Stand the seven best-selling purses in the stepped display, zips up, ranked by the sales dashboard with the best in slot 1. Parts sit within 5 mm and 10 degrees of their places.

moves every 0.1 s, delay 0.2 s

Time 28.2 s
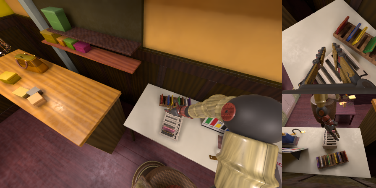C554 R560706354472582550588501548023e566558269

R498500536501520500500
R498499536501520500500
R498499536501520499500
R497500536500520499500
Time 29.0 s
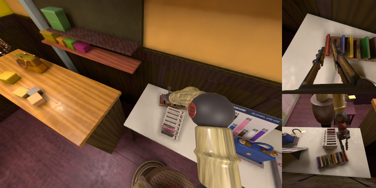C554 R558708387504582557600501493023e552570278

R500508509
R501505502
hold
R500498498500500500500
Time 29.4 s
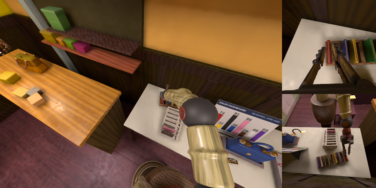C554 R557712395510582557599500483023e548580281

hold
hold
R499506499
R499513499
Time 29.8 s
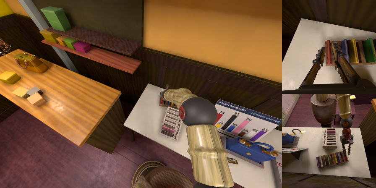C554 R557712395510582556599500483023e548581281

R499519498
R499519498501500500486
R500515498
R500508498
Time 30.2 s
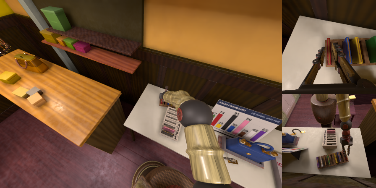C554 R557719395510582556599500483023e548586282

R500502498
hold
R500498498
hold
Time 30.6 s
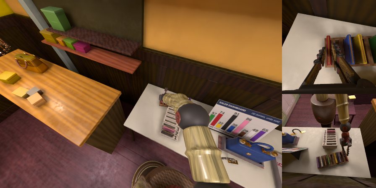C554 R557723395510582557599500483015e548591282

hold
R500499498500500500496
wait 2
R500490498
R500480498
R500463499501499500500
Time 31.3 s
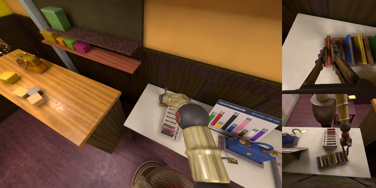C554 R557723395510582557599500483012e548591282

R500453496501497500500
R501453490503491500500
R502461483504485499500
R504472474505482500500
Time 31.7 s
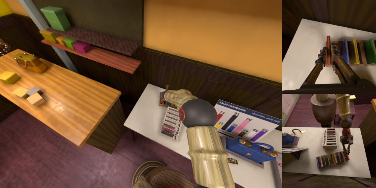C554 R557710395509581558599500485012e549579280

R504479468505481500500
R504488463505481501500
R504492462504481501500
R504496461503481501500
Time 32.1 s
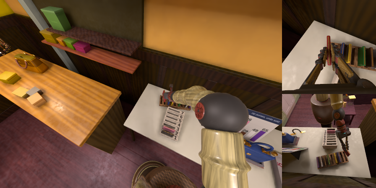C554 R558697385494577564600500510012e554564273

R504497461502480501500
R504498461501480501500
R505498461500481501500
R505497460499481500500
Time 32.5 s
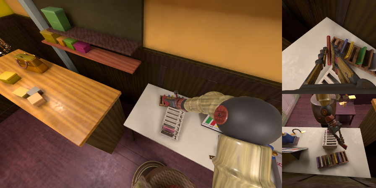C554 R560695370475573563593500537012e562559267

R505497460499480499500
R505497460498480498500
R505498460497480498500
R505498461497481497500
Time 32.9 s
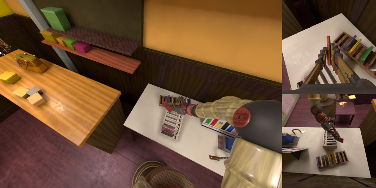C554 R562695353458574553579500562012e569556263

R505499461497481497500
R505503460496480496500
R505509462497481495500
R505518470498485496500
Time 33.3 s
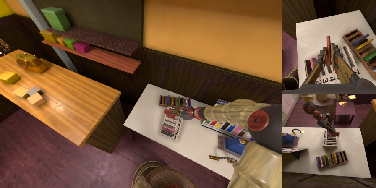C554 R564694337449577537558500581012e574553259

R503524478498490497500
R502521487
R501513494
R500506497
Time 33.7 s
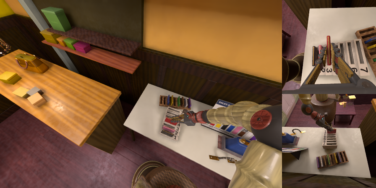C554 R566702324447582522539500592012e577556261

hold
hold
hold
hold
